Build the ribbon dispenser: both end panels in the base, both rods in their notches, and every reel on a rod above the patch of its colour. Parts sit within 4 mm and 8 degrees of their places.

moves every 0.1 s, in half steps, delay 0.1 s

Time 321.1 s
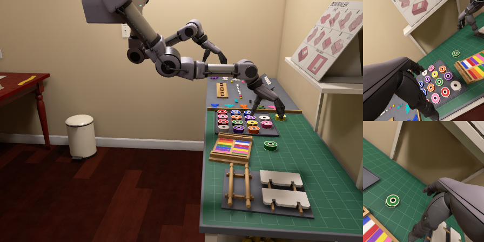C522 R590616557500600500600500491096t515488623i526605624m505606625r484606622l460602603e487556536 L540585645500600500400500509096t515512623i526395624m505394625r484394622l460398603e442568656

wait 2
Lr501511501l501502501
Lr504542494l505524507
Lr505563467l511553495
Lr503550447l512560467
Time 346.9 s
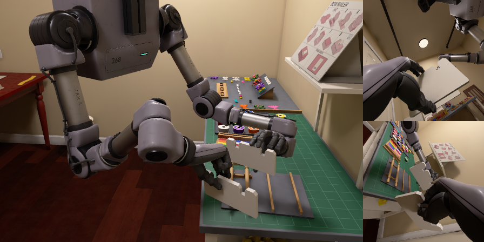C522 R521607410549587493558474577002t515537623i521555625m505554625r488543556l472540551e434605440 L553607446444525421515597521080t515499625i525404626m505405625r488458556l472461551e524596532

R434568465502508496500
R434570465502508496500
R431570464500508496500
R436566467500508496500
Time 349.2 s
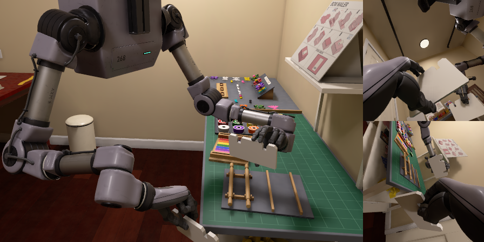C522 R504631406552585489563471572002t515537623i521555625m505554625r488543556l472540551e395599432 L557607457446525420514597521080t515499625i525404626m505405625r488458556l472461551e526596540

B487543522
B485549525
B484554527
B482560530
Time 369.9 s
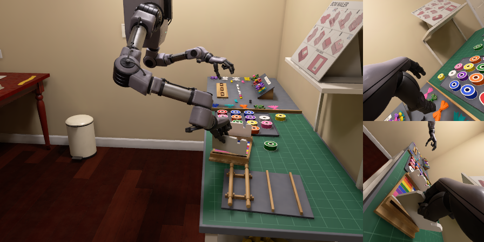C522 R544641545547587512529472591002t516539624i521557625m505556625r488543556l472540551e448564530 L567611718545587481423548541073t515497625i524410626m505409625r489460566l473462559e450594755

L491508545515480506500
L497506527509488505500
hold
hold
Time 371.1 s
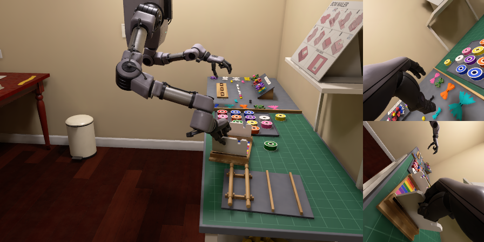C522 R544642545551585515519472594002t515539624i521557625m505556625r488543556l472540551e450568532 L565613728542591496415541534073t515497625i524410626m505409625r489460566l473462559e447592757

R500508500
R500504498
R500502496
hold
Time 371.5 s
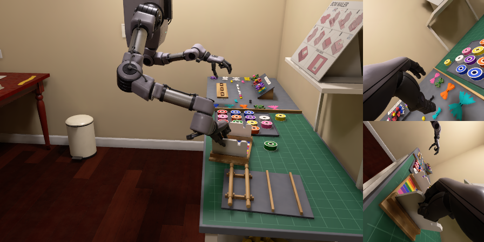C522 R544644545551584516518472594002t515539624i521557625m505556625r488543556l472540551e450570533 L565613728542591496415541533073t515497625i524410626m505409625r489460566l473462559e447592757

R500502496
hold
R500504498
hold
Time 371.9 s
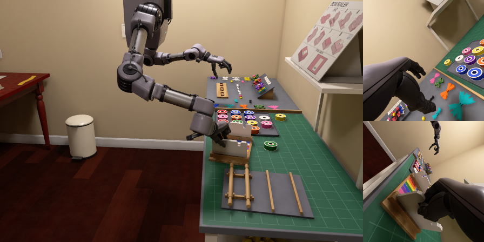C522 R544644544551584516518472594002t515539624i521557625m505556625r488543556l472540551e451570533 L565613728542591496415541534073t515497625i524410626m505409625r489460566l473462559e447592757

hold
hold
hold
R501500508490500503500
R502500514481500506500t505537479m500477485
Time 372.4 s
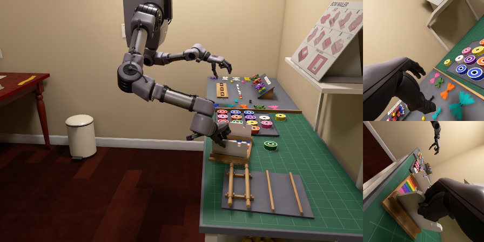C522 R544645544551584516518472594002t515539624i521557625m505556625r488543556l472540551e451570534 L565613728542591496415541534073t515497625i524410626m505409625r489460566l473462559e447592757

R504502518475500507500
R504504520475500507500
R505506522475500507500
R506508519477500507500
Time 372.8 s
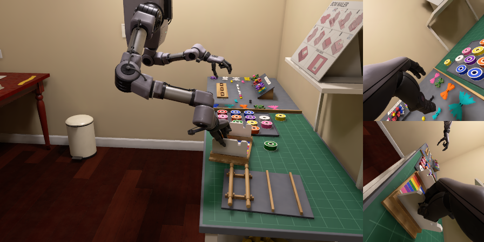C522 R544645547547588502519488597002t515539624i521557625m505555625r488543556l472540551e448570534 L565613728542591496415541534073t515497625i524410626m505409625r489460566l473462559e447592757

R505510511484500504500
R502512504
R500510500
R500506500
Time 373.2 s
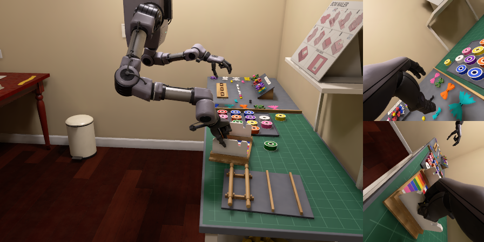C522 R545647549544589492519499598002t515539624i521557625m505555625r488543556l472540551e447576538 L565613728542591497415541534073t515497625i524410626m505409625r489460566l473462559e447592757

hold
hold
Rt502520492i499489496m500488494
Rt500501500i500499500m500499500
Rt500499500i500501500m500501500
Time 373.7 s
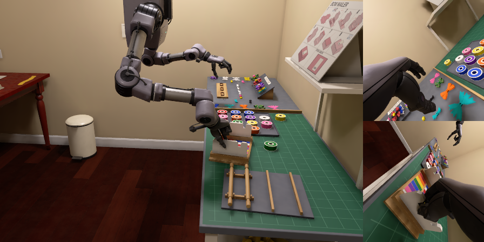C522 R545648549544589492519499598003t515538624i521557625m505556625r488543556l472540551e447576539 L565613728542591496415541533073t515497625i524410626m505409625r489460566l473462559e447592757

hold
Rt500500499i500501499m500501499
Ri500501500
Rt500497500i500504500m500504500
Rt500496500m500504500
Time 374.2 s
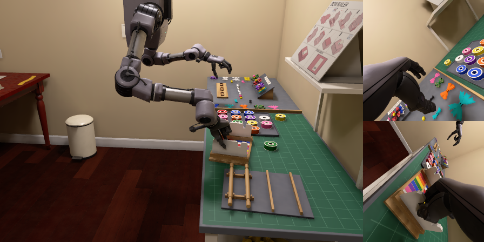C522 R545648549544589492519499598008t515536624i522559625m505558625r488543556l472540551e447576539 L565613728542591496415541534073t515497625i524410626m505409625r489460566l473462559e447592757

Rm500503500
Ri500501500r500498505l500499504
R494486501t500496500i500503500m500503500r500497506
R482462502t500493500i501506500m500506500r500497507l500499505
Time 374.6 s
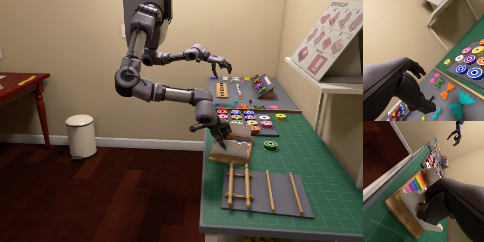C522 R545648549544589492519499598015t515532624i522563625m505562625r488543556l472540551e447576539 L565613728542591496415541534073t515497625i524410626m505409625r489460566l473462559e447592757

R482446498500506504500t500493500m500507500r500499505l500499504
R495444491503516508500r500500504l500499504
R515458486507526509500
R528474481509532511500
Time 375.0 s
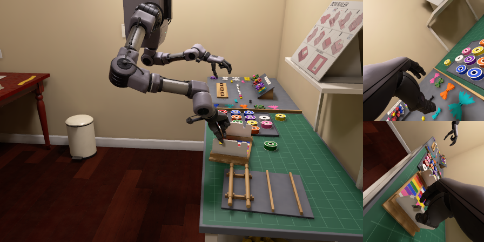C522 R542640548542590491522499598027t515526624i522568625m505568625r489540564l473538557e445563530 L565613728542591496415541534073t515497625i524410626m505409625r489460566l473462559e447592757

R533484476511534511500
R535492472511534509500 L500500500
R533496468509536509500
R528500467509536507500
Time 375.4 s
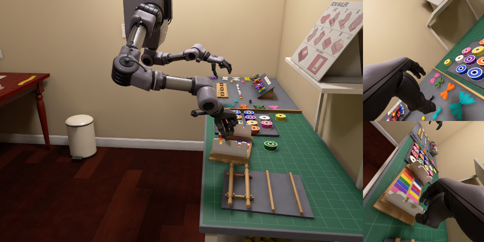C522 R548635543532594489546495588029t515525624i522569625m505569625r489540566l473538559e448563530 L565613728542591496415541534073t515497625i524410626m505409625r489460566l473462559e447592757

R526506461509538507500
R523510455509538507500
R523512451509538507500
R520514447507536505500
